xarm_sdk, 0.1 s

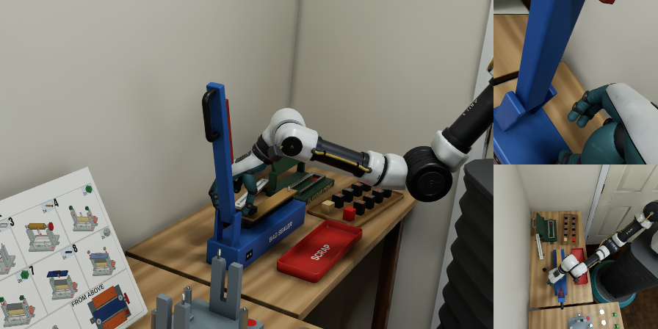R 572 -306 108, -1 0 -100, 98 -18 -1, 37, tips 15 22 124, 24 74 125, 6 75 125, -9 40 66, -21 39 59. Base. Camera 715 1134 748, -11 -93 -34, -99 9 7
arm.set_servo_cartesian([571.5, -306.2, 108.2, -179.6, -0.1, 79.4])
arm.set_gripper_position(329)
arm.move_thumb(14.8, 22.4, 124.3)
arm.move_index(24.2, 74.4, 124.9)
arm.move_middle(6.5, 74.8, 125.0)
arm.move_ring(-9.5, 40.2, 65.7)
arm.move_little(-21.0, 38.8, 59.3)
base.move(0.0, 0.0, 0.0)

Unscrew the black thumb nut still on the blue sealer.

arm.set_servo_cartesian([539.9, -310.0, 109.0, -179.7, -0.1, 79.4])
arm.set_gripper_position(350)
arm.move_thumb(16.1, 19.4, 124.6)
arm.move_middle(6.4, 75.0, 124.6)
arm.move_ring(-9.5, 40.3, 65.8)
arm.move_little(-21.6, 38.8, 59.4)
base.move(0.0, 0.2, 0.0)
